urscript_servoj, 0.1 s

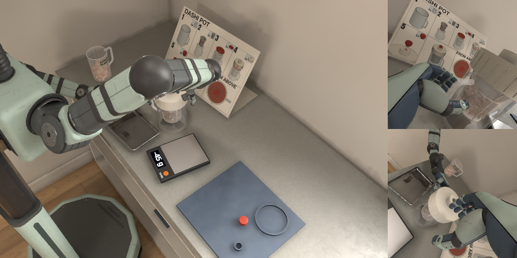R joints 150 38 0 104 -7 -45 -93, 464 -262 273, 1 1 -100, 20 98 1, 60, tips 12 4 104, 18 75 105, 4 78 105, -10 75 103. L joints 27 29 109 94 -16 7 -59, 490 -65 104, 14 -97 -17, -99 -14 0, 37, tips 13 -15 105, 18 -64 105, 4 -65 105, -10 -67 102. Torso joints 777. Base. Camera -142 -815 1130, 47 40 -78, 65 -76 0
servoj([2.6187, 0.6556, 0.0062, 1.8083, -0.1283, -0.7901, -1.6229]) # right
rq_move(64) # right
set_thumb([0.012, 0.004, 0.104]) # right
set_index([0.018, 0.075, 0.105]) # right
set_middle([0.004, 0.078, 0.105]) # right
set_ring([-0.010, 0.075, 0.103]) # right
servoj([0.4766, 0.4978, 1.8995, 1.6429, -0.2816, 0.1274, -1.0242]) # left
rq_move(137) # left
set_thumb([0.013, -0.015, 0.105]) # left
set_index([0.018, -0.064, 0.105]) # left
set_middle([0.004, -0.065, 0.105]) # left
set_ring([-0.010, -0.067, 0.102]) # left
set_torso([0.777])
set_base([0.000, 0.000, 0.0000])

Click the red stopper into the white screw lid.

servoj([2.7104, 0.7314, -0.1654, 1.8108, -0.1138, -0.8211, -1.6999]) # right
rq_move(68) # right
set_thumb([0.012, 0.003, 0.104]) # right
set_middle([0.004, 0.075, 0.105]) # right
servoj([0.4649, 0.5964, 1.9240, 1.7291, -0.2630, 0.1244, -0.9970]) # left
rq_move(129) # left
set_thumb([0.013, -0.013, 0.105]) # left
set_index([0.018, -0.066, 0.105]) # left
set_middle([0.004, -0.066, 0.105]) # left
set_ring([-0.010, -0.066, 0.102]) # left
